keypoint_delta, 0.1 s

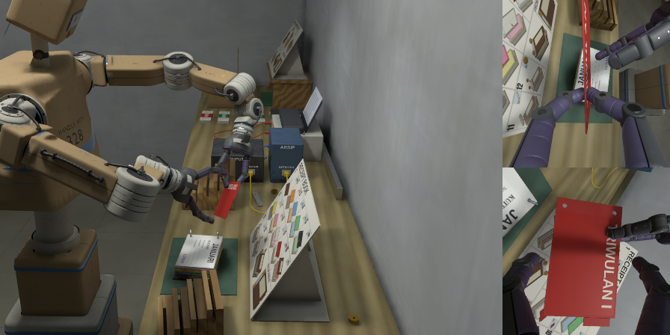R -80 655 1407, 70 50 51, 25 -84 48, 119, tips 0 -68 146, 0 67 146. L -47 647 1473, -22 77 -60, -93 -35 -11, 0, tips 0 6 144, 0 -5 145. Base. Camera 859, 1 37 93, 100 -2 0

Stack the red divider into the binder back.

R500500500499504499501496503t500500499i500500500 L499501501t500473482i500540469 B500500500
